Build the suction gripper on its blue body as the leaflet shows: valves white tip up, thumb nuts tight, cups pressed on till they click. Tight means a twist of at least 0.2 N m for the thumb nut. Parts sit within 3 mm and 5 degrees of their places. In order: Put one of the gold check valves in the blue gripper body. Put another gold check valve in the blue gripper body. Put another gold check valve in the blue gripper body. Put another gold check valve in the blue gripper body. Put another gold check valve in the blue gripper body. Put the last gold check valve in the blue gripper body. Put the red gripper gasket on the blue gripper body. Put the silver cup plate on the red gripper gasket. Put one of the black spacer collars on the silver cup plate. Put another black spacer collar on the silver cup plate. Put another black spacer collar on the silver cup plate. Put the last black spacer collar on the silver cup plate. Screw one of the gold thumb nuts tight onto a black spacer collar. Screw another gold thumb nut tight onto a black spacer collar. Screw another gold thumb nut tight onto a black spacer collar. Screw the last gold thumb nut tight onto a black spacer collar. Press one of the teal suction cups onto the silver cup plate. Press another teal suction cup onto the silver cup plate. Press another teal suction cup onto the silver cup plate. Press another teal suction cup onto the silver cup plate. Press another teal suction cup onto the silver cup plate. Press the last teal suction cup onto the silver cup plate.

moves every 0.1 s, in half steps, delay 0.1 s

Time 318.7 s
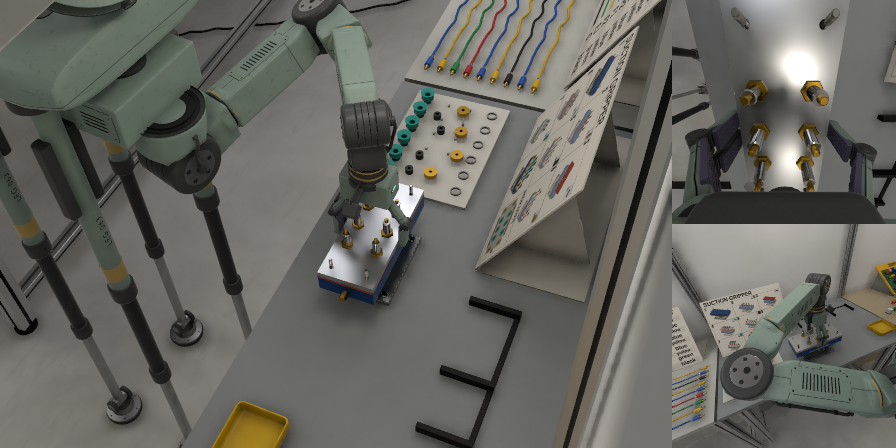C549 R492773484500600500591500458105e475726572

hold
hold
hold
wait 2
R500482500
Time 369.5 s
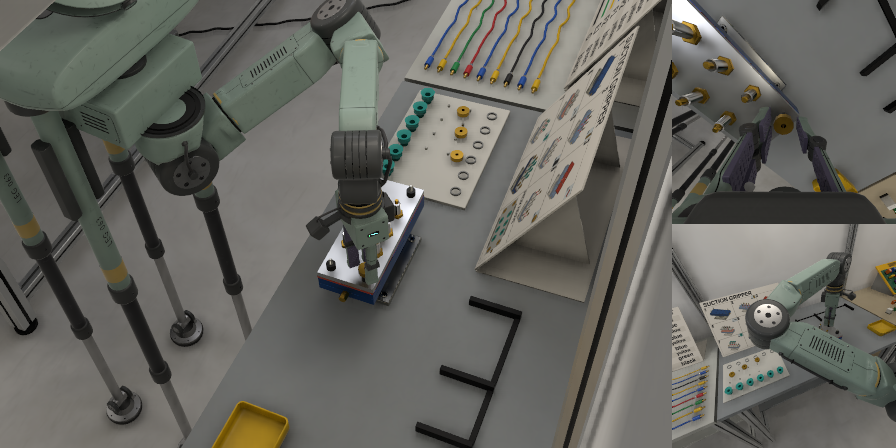C549 R489762457500600499555499417032e486713547

R501500501501390501500e503504500
R500500500500390500500e500500500
R500500500500390500500e501504501
R500500500500390500500e499500501
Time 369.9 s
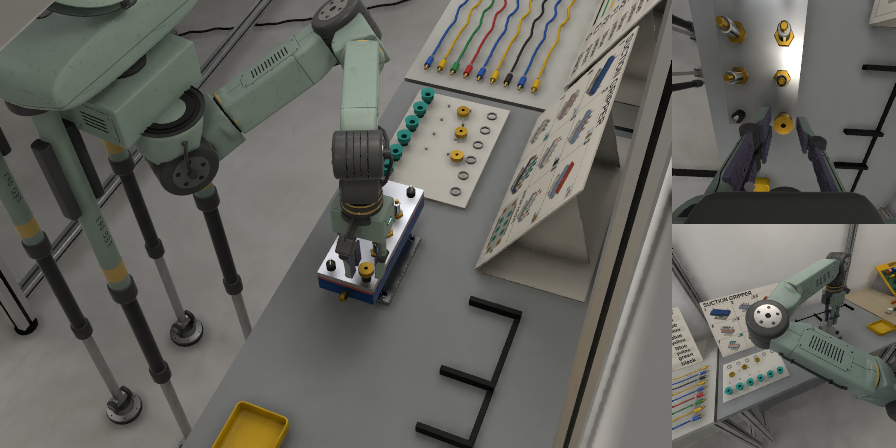C549 R489762457500600500599500483032e486713547

R500500500500392500500e500502503
R499500501500392500500e501504501
R499500501500392500500e499498501
R500500500500390500500e503504500
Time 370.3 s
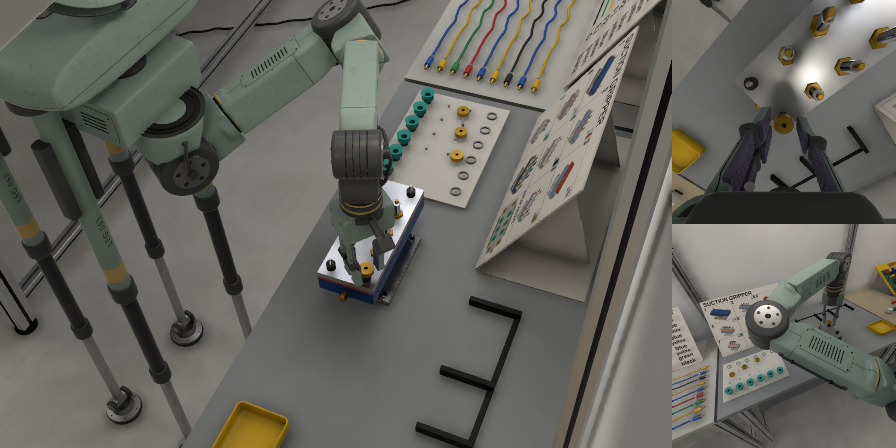C549 R489762458500600500580500561032e486713547

R500500500500392500500e501502499
R500500500501390501500e500500500
R500500500501388501500e496490501
R500500500500390500500e497494503
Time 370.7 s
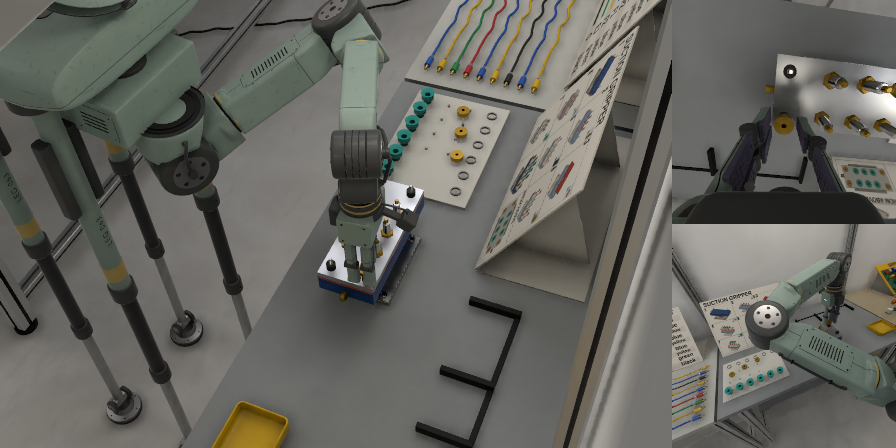C549 R489762458500600500510500599032e486713547

R499500501500392500500e500502503
R499500499500390500500e499498501
R499500499500392500500e501502499
R500500500500394500500e496492501
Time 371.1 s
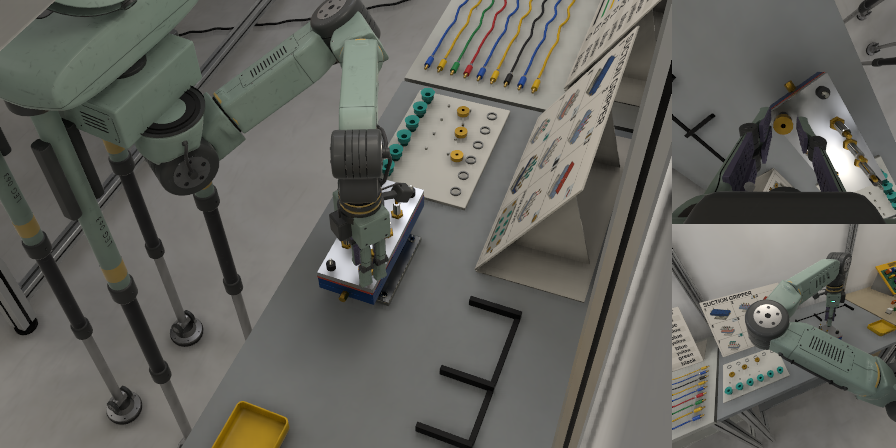C549 R489762458500600500435500576032e485713547

R500500500500412500500
R500498500500438500500
R500498500500466500500
R500500500
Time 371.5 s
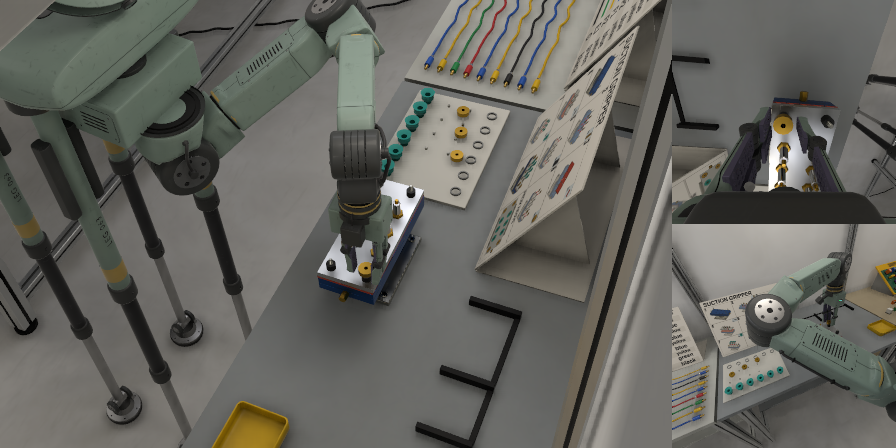C549 R489762458500600500404500528032e483708548

hold
R500500500500500500477
hold
hold
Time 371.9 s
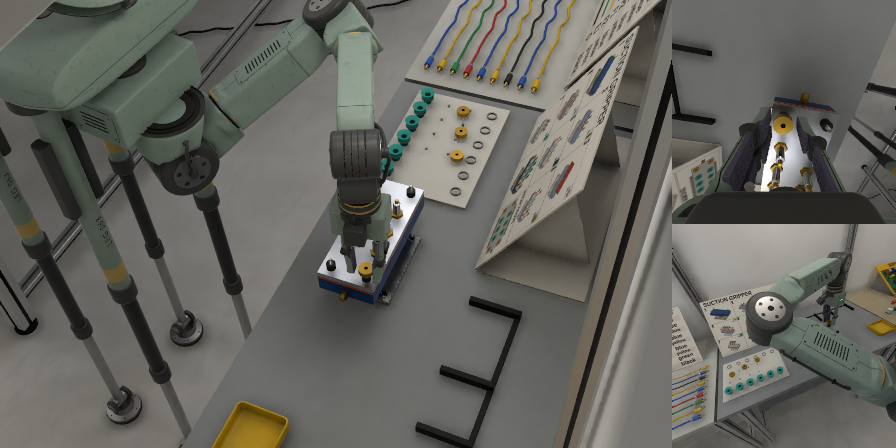C549 R489762458500600500403500526029e483708548

hold
hold
hold
hold
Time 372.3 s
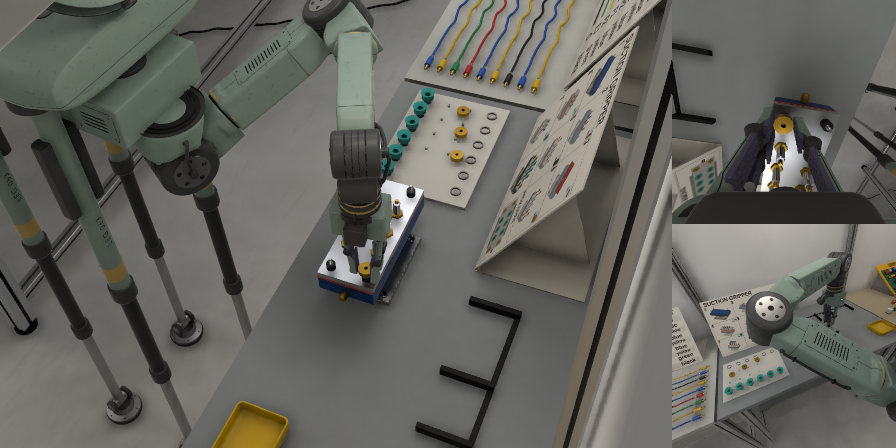C549 R489762458500600500403500526023e483708548

hold
R500500500499526501500
R500500500500554500500e518534499
R500500500500578500500
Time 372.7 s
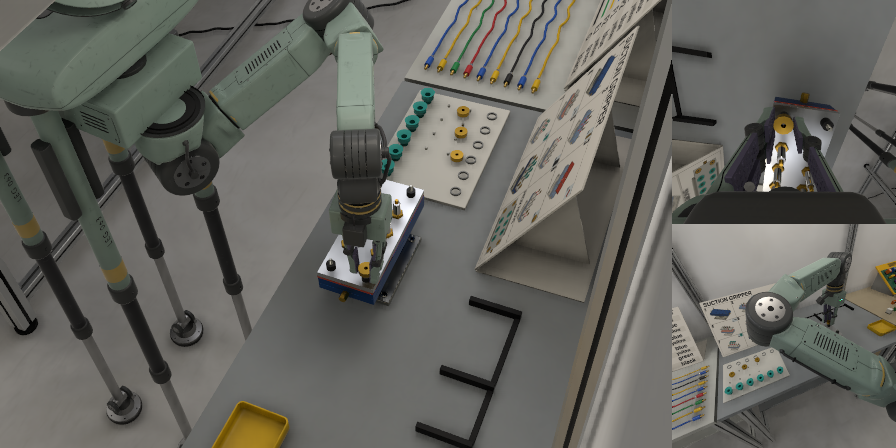C549 R489762458500600499408500538023e484711548

R500500500500594500500
R500500500500602500500
R500500500500604500500
R500500500500604500500e510522496
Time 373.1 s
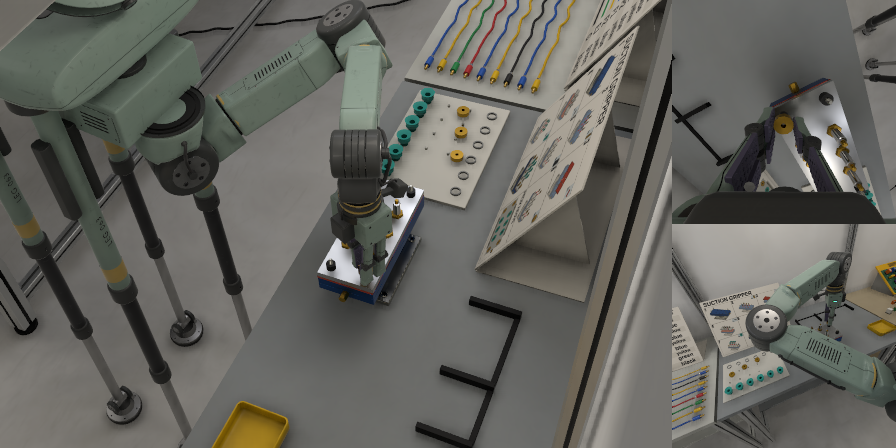C549 R489762458500600500454500589023e489720546

R500500500500604500500e507516496
R500500500500604500500e500500500
R500500500500604500500e501504501
R500500500500606500500e499496501
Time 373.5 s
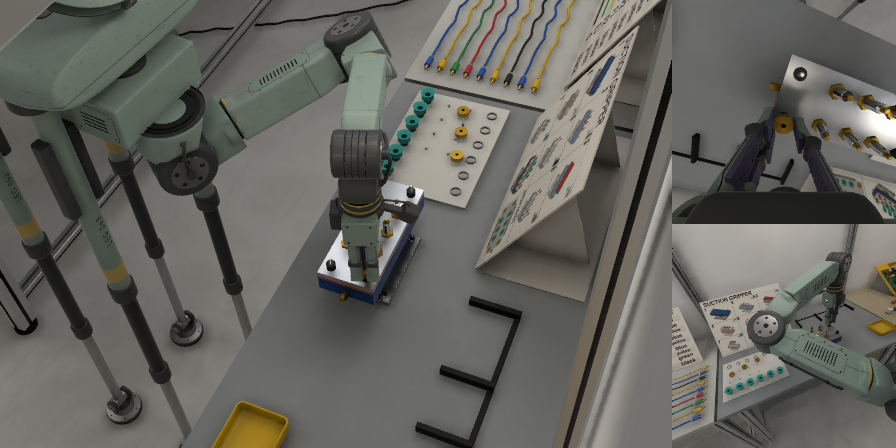C549 R489762458500600500530500595023e490722546

R500500500500602500500e499498501
R500500500500606500500e497494503
R499500499500604500500e501502499
R499500499500606500500e500498500
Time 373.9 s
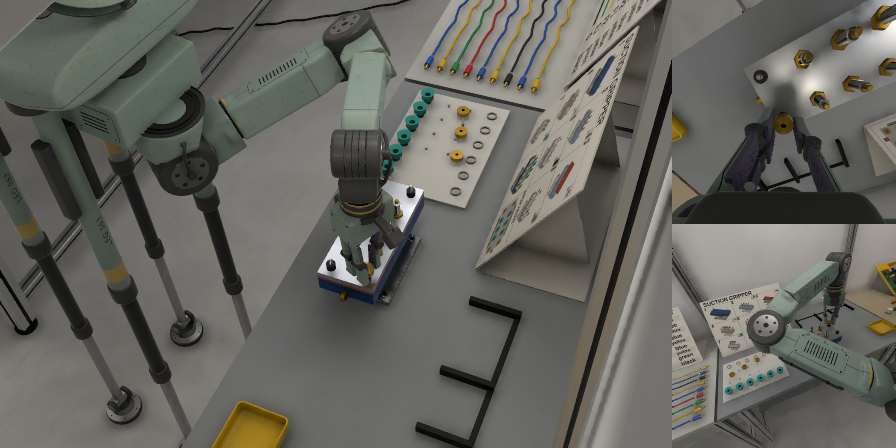C549 R489762458500600500588500547023e490721546

R499500499500606500500e501504499
R499500499500604500500e500500500
R499500499500602500500e501502499
R499500499500602500500e500498500
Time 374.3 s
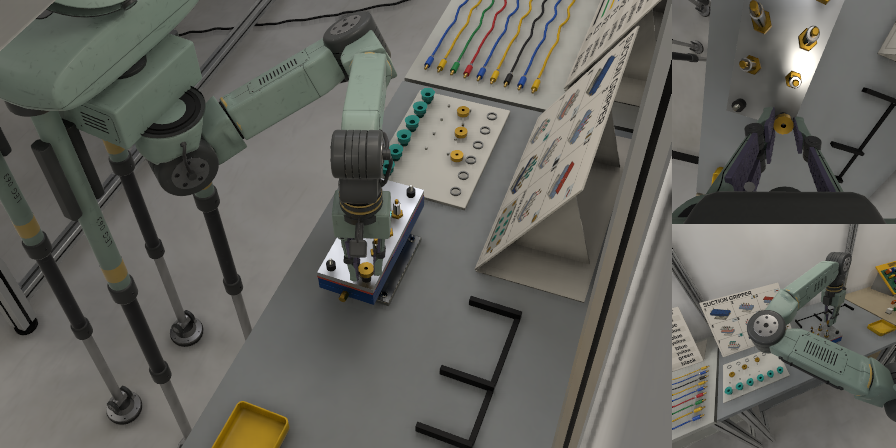C549 R489762458500600500596500470023e490722546

R499500499500604500500e501502499
R499500499500604500500e500500503
R499500499500604500500e503506500
R499500499500602500500e500500503
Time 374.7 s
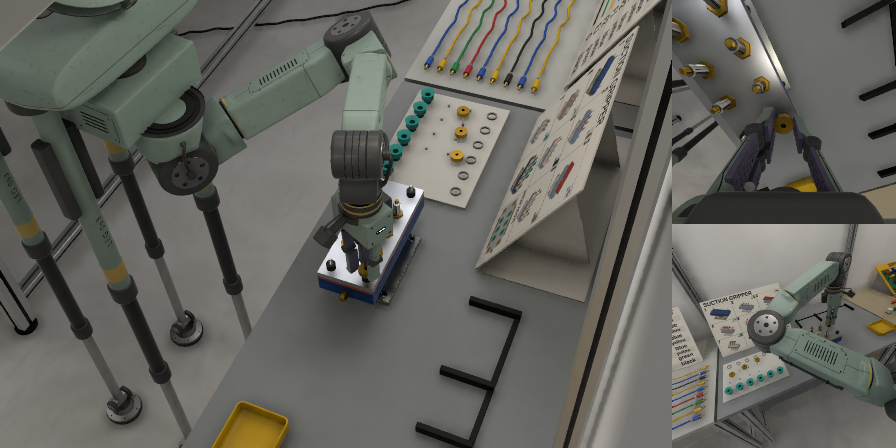C549 R489762457500600500547500412023e490722545

R499500499499604501500e496492504
R497500500499604501500e499498501
R497500500499604499500e499500501
R497500500499604499500e501504501
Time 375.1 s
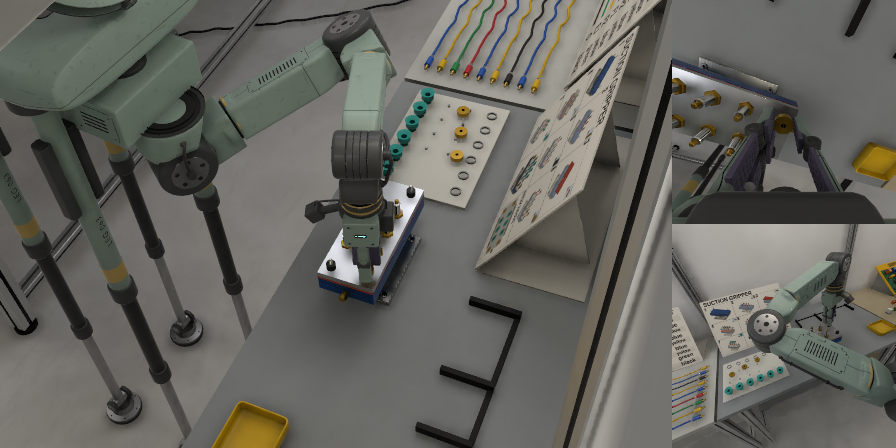C549 R489762457500600500472500404023e490721546

R499500501500604500500e500500500
R500500500500604500500e501504499
R500500500500600500500
R500500500500582500500
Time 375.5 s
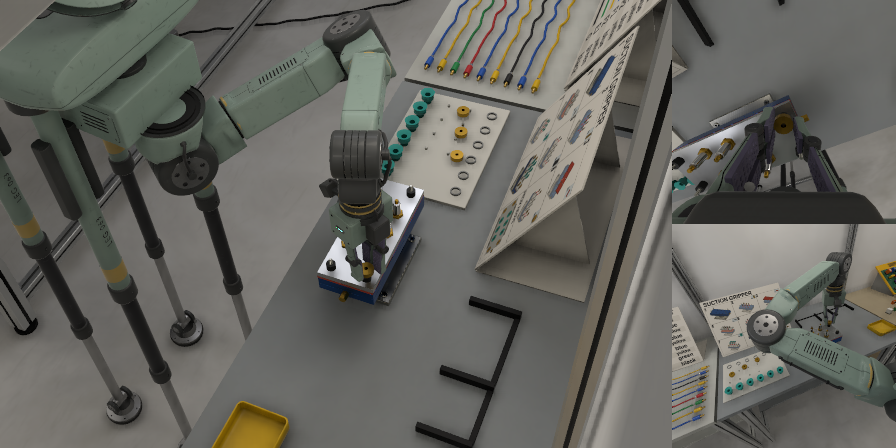C549 R489762457500600500413500451023e490724545

R500500500500562500515
R500500500500534500509
hold
hold
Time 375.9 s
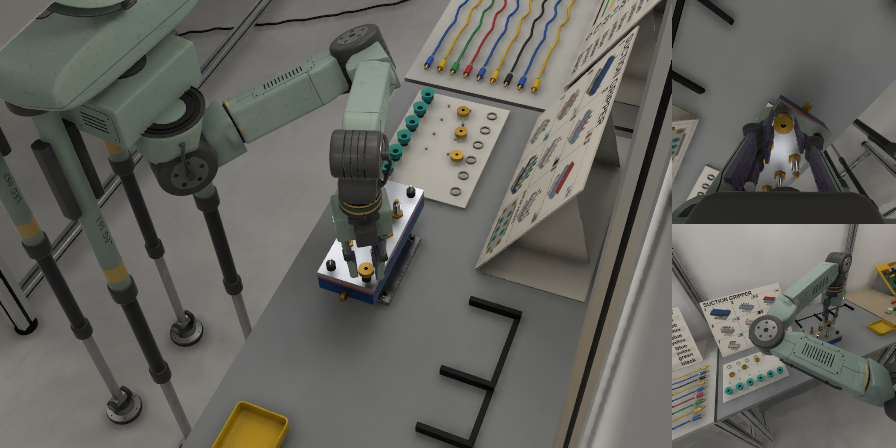C549 R489762457500600500401500486032e492727544

hold
R500500500500500500500
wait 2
R500500500500474500500e493480504
R500500500500444500500
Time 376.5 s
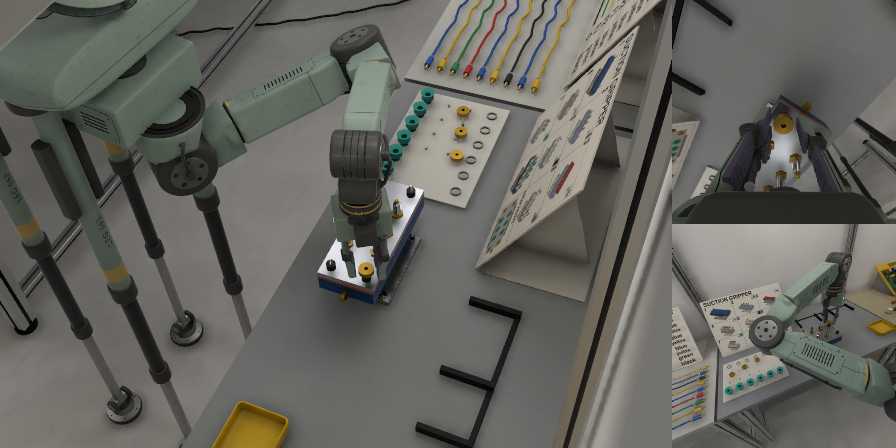C549 R489762457500600500402500479032e491726545

R499500501500418500500
R500500500500402500500
R501500499499394501500
R500500500499390501500
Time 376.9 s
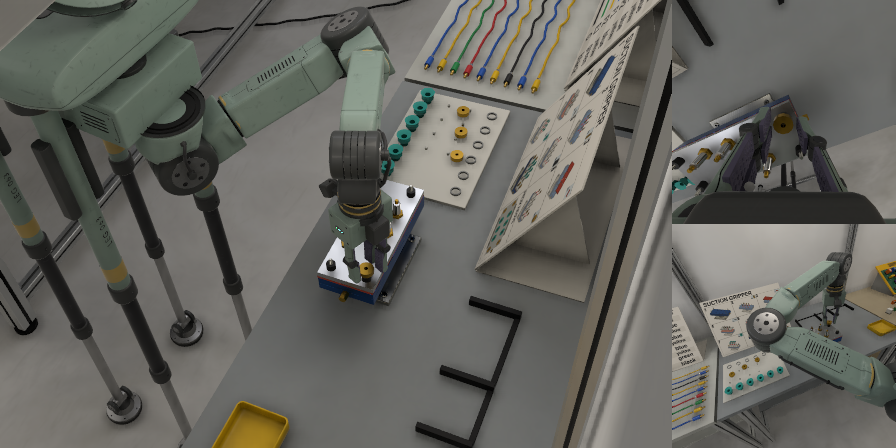C549 R489762457500600500439500421032e488718547

R500500500500392500500e487474504
R500500500501390501500e493486501
R501500499500388500500e500498500
R500498500500390500500e497494503
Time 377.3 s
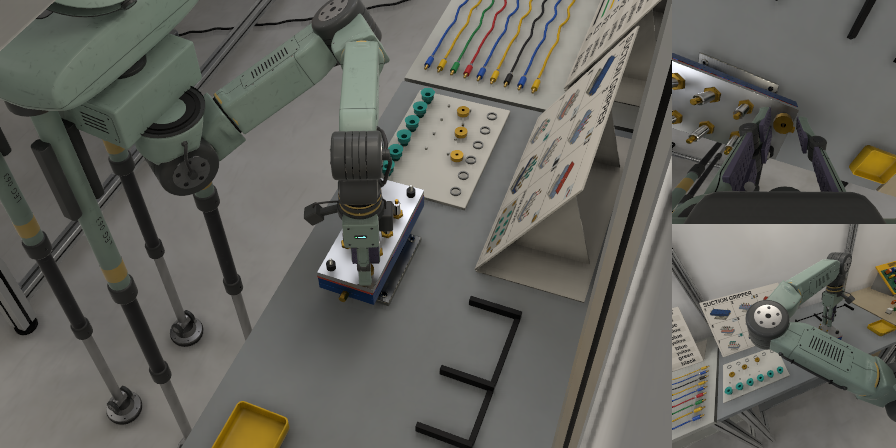C549 R489762457500600500515500401032e486714547

R500500500500390500500e497496503
R501500501500392500500e501504501
R500500500499390501500e499500501
R500500500499390501500e500502503
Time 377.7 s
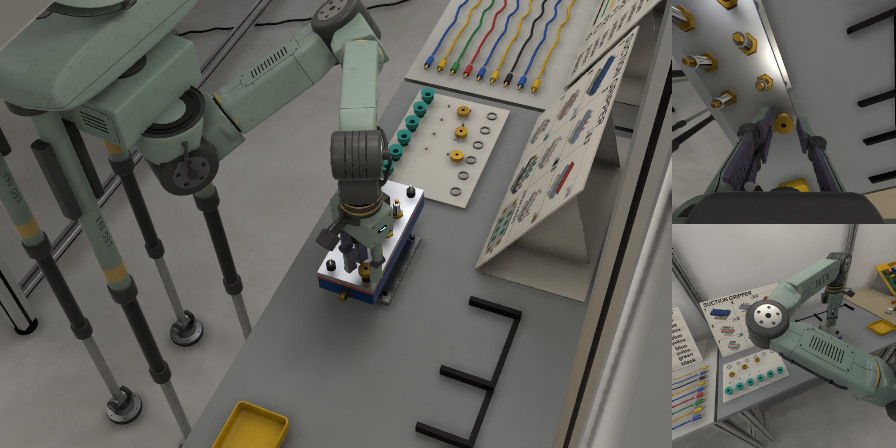C549 R489762457500600499583500444032e486713547

R500500500500392500500e500500500
R500500500501392501500e501502499
R500500500501392501500e503504497
R500500500500390500500e499498501
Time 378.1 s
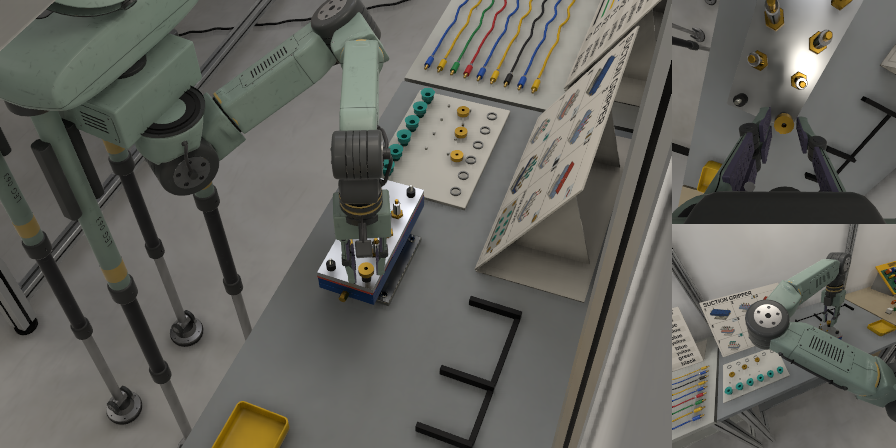C549 R489762457499600500597501522032e486714547

R499500501500392500500e501504501
R500500503500392500500e500502503
R500500500500392500500e500500500
R500500500501390501500e501502499
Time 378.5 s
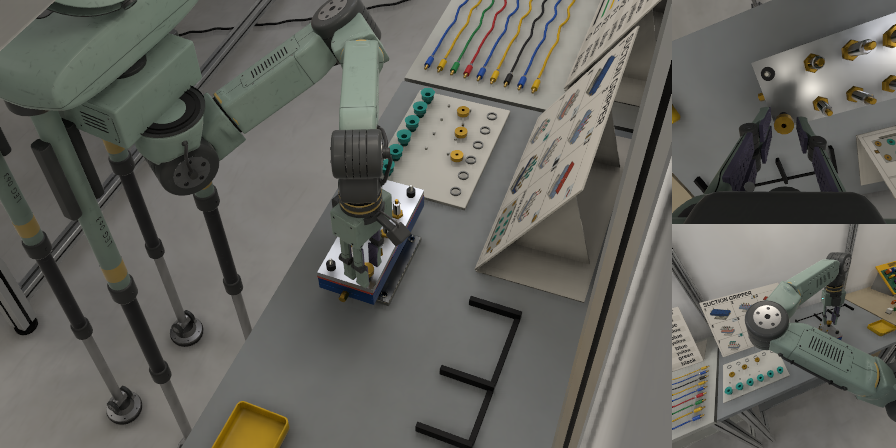C549 R489762458500600499551500586032e486713548

R500500500501392501500e500498497
R500500500500394500500e501504499
R499500501500392500500e500500500
R500500500500392500500e500500500
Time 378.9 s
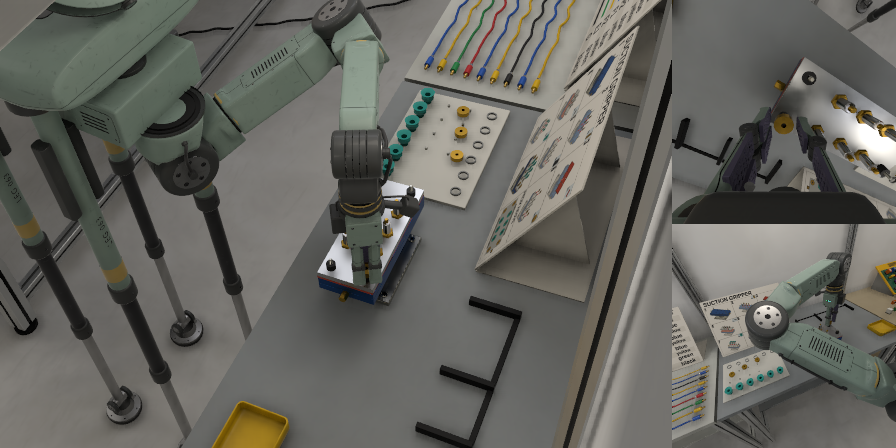C549 R489762458500600500472500596032e486714548

R500500500500392500500e496492501
R499500499500396500500e499496499
R500500500501412501500
R500500500500436500500
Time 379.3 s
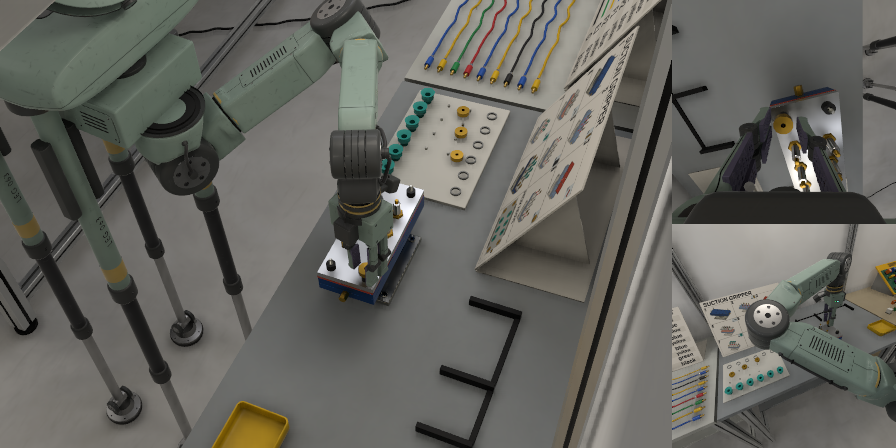C549 R489762458500600500414500552032e485712547

R500500500500464500500e493488504
hold
hold
R500500500500502500477
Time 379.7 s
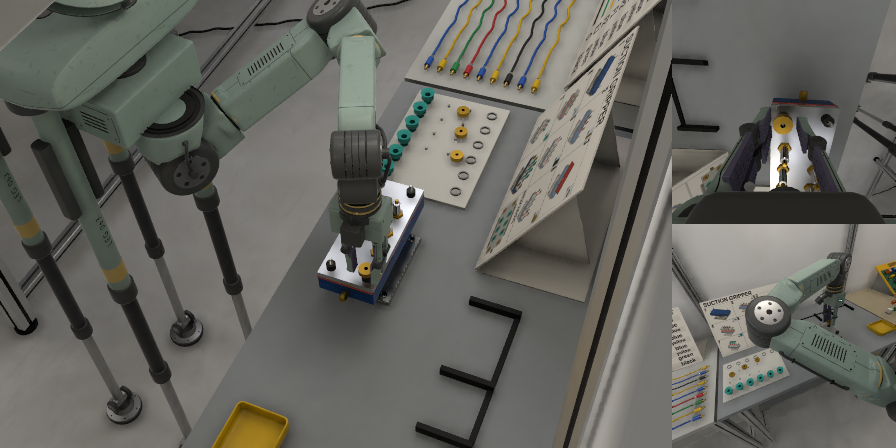C549 R489762458500600500407500537032e484710548

hold
hold
hold
hold
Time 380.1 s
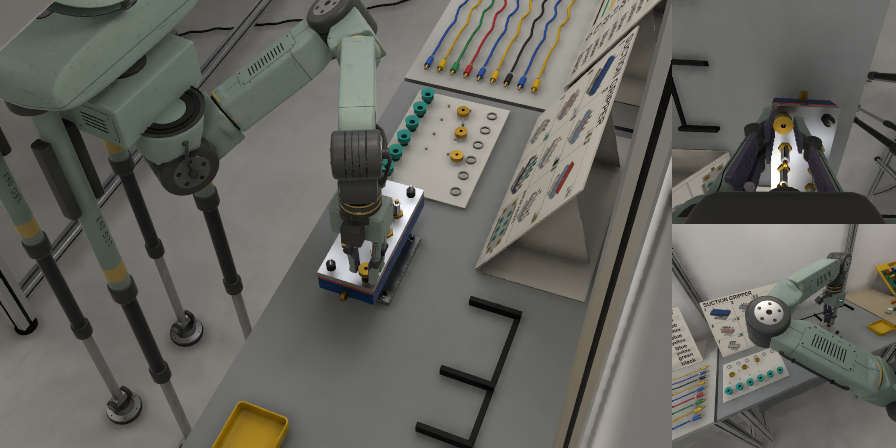C549 R489762458500600500407500538024e484710548

hold
hold
hold
hold
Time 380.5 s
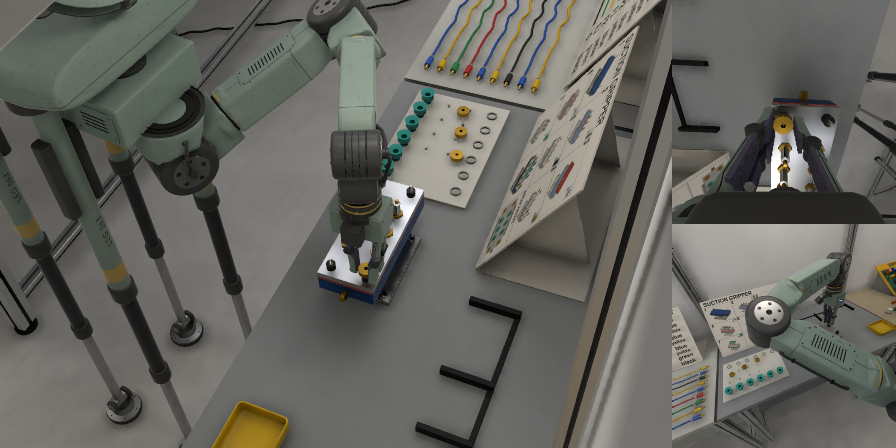C549 R489762458500600500408500538023e484710548

hold
R500500500500526500500
R500500500500556500500
R500500500500582500500
R500500500500598500500e524550494
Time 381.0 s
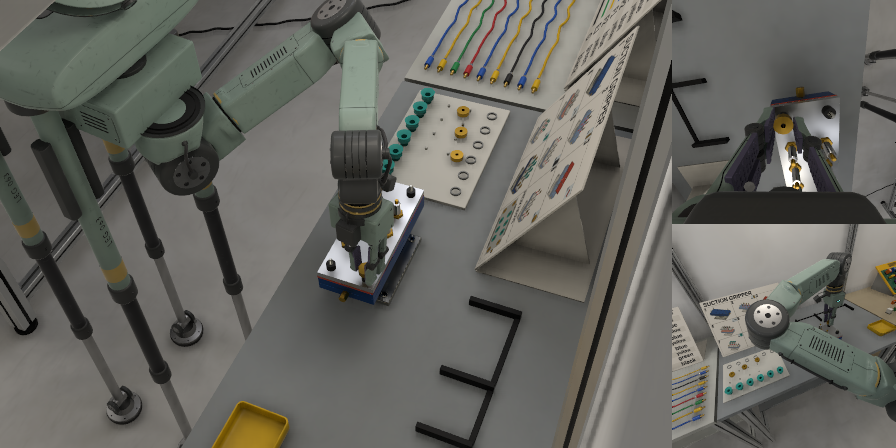C549 R489762458500600500428500569023e487715547

R500500500500606500500
R500500500500608500500e510522496
R500500500500608500500e504510499
R500500500500608500500e500500503
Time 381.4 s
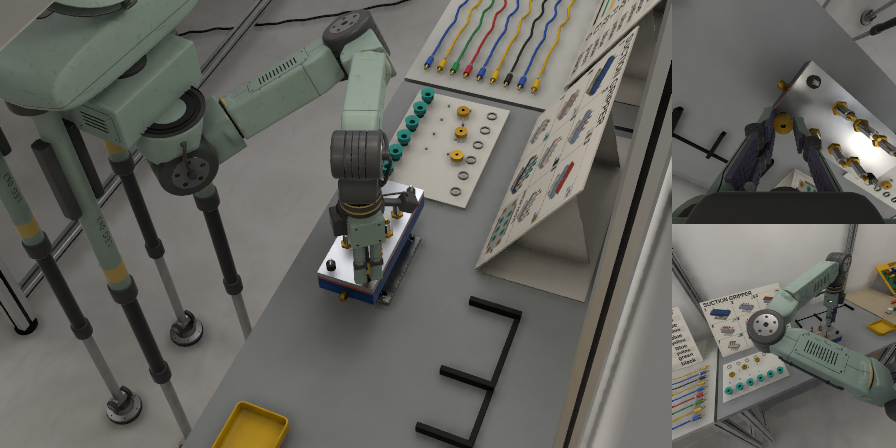C549 R489762458500600500500500600023e490722546

R500500500499610501500e499498501
R500500500499612501500e497496503
R499500499500610500500e503506500
R499500499499610499500e501504501
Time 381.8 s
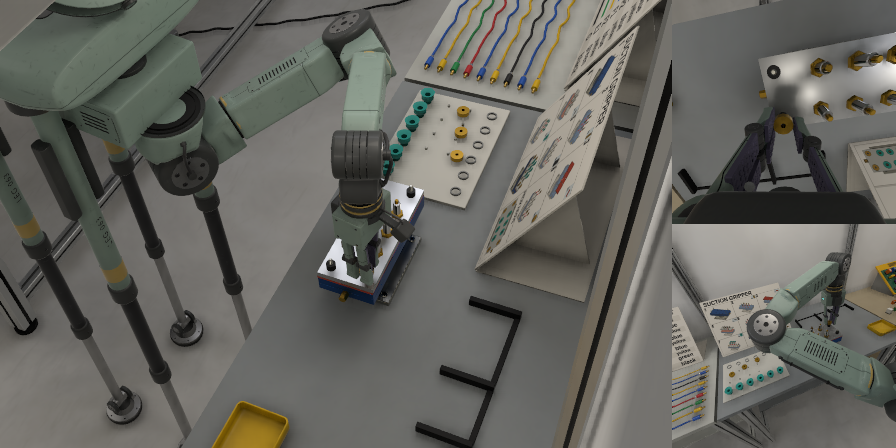C549 R489762458500600500572500569023e490721546

R499500499497610500500e497496503
R499500499499610501500e500500500
R499500499500608500500e501502499
R499500499500610500500e503506497
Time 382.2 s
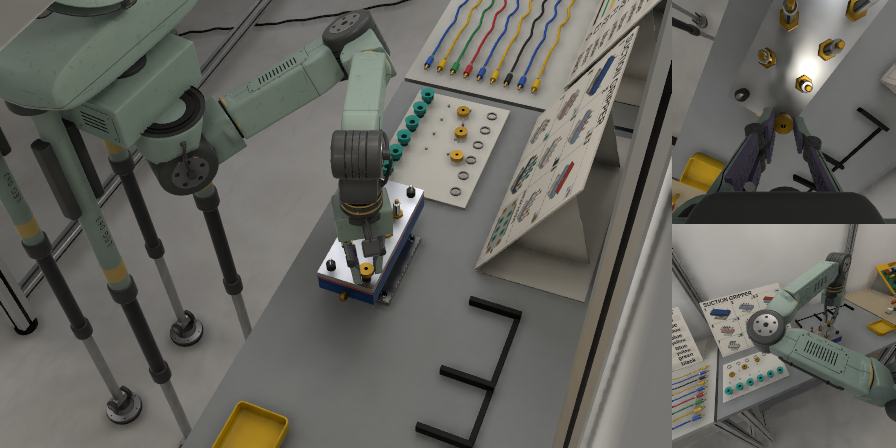C549 R489762458500600500600500494023e490721546

R499500499500610500500e501502499
R499500499500610500500e501504499
R499500499500610500500e497494500
R497500500500608500500e501504499
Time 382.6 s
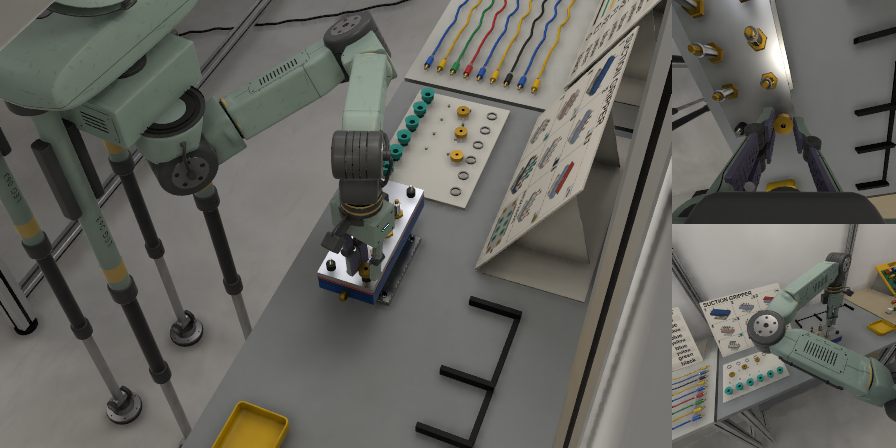C549 R489763457500600500563500423023e490722546

R497500500500608500500e500498500
R497500500500608500500e500498500
R497500500500608500500e499496501
R497500500500608500500e501504501
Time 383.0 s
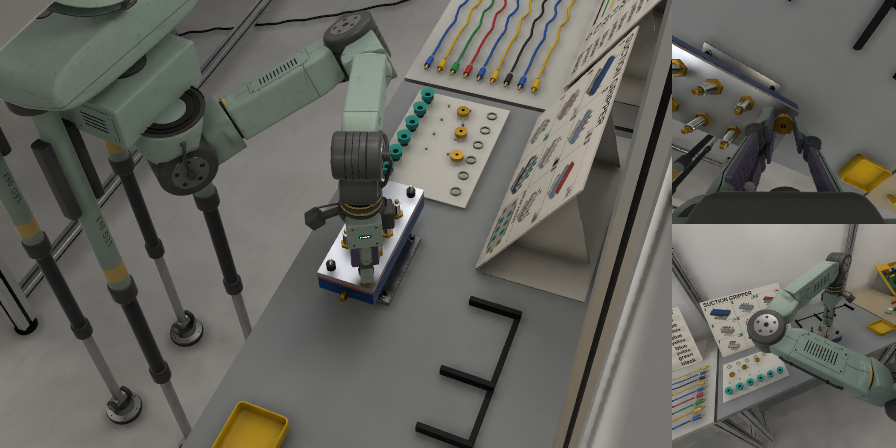C549 R489763457500600500488500401023e490721545

R499500501500610500500e500502503
R499500501500608500500e497494503
R499500501499612501500e500502503
R499500501499608501500
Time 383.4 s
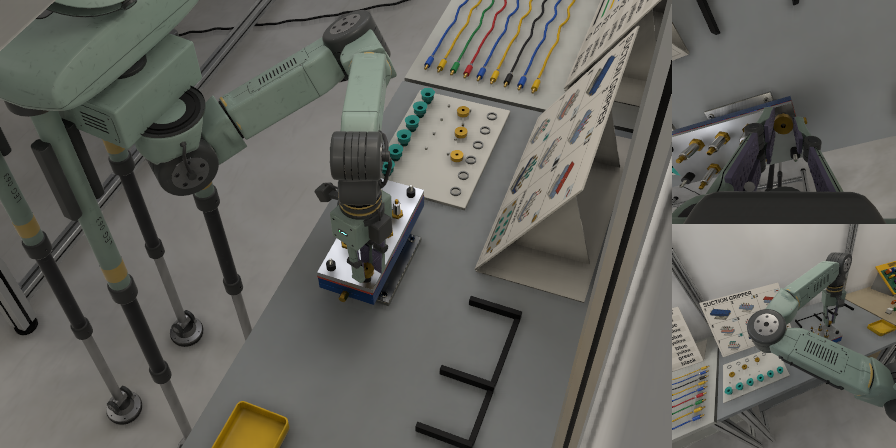C549 R489763457500600500419500441023e490722546

R499500501500588500500
R500500500500562500514
R500500500500532500509
hold
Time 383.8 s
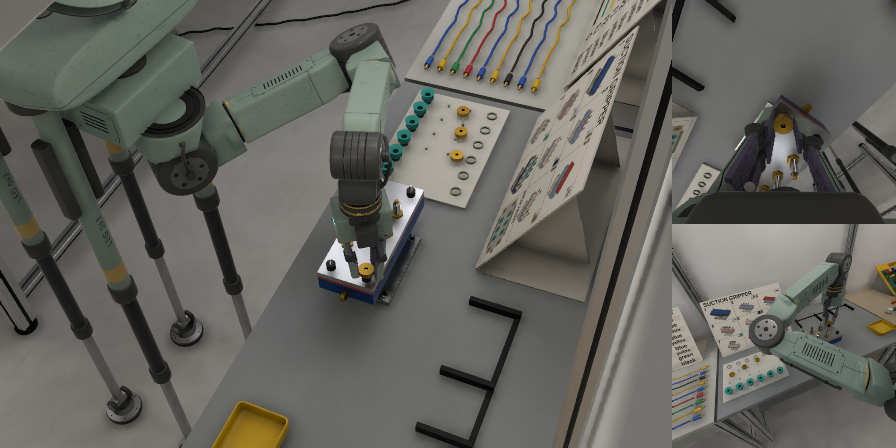C549 R489763458500600500401500486027e492727544

R500500500500502500500
hold
hold
R500500500500472500500e493482507
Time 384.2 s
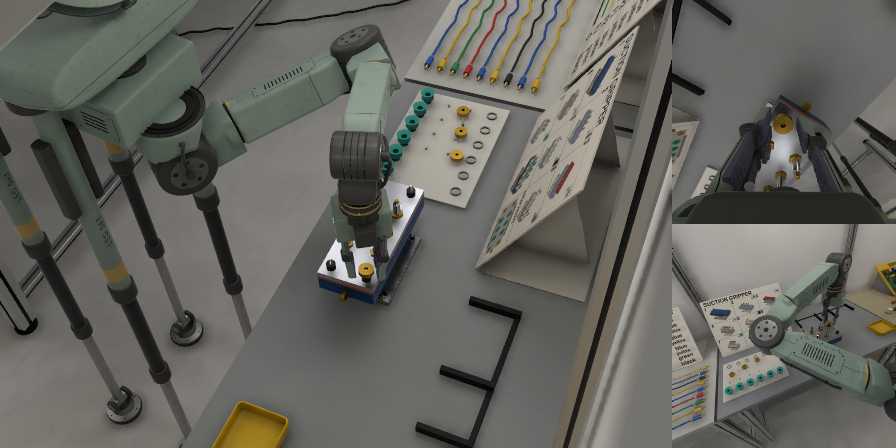C549 R489763458500600500401500487032e492727544

R500500500500444500500
R500498500500418500500
R501500499500400500500
R500500500499392501500
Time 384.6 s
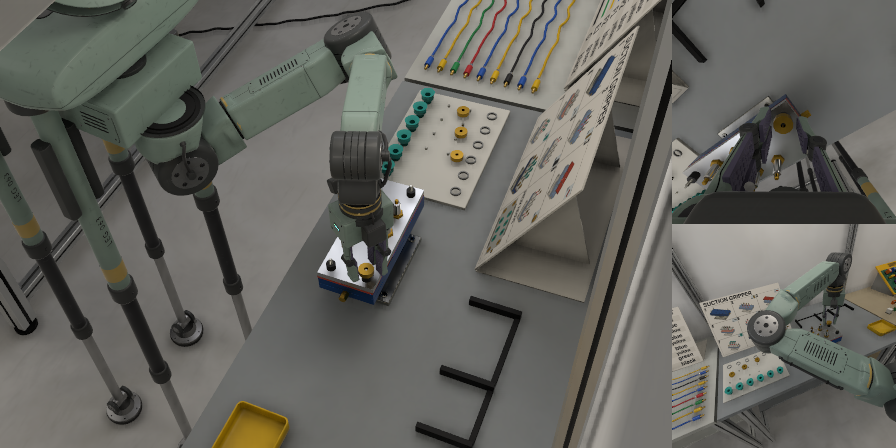C549 R489763457500600500424500435032e489720546

R500500500499392501500e474450513
R500500500500392500500e487474504
R500500500500392500500e496492501
R501500499500390500500e500500500
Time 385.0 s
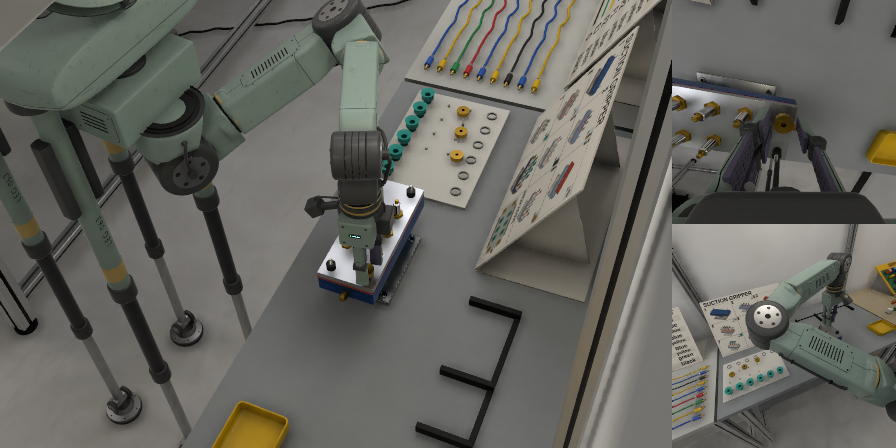C549 R489763457500600500495500400032e486714547

R501498501500390500500e496494501
R500500500500392500500e499498501
R500500500500390500500e501502501
R500500500499390501500e499498501
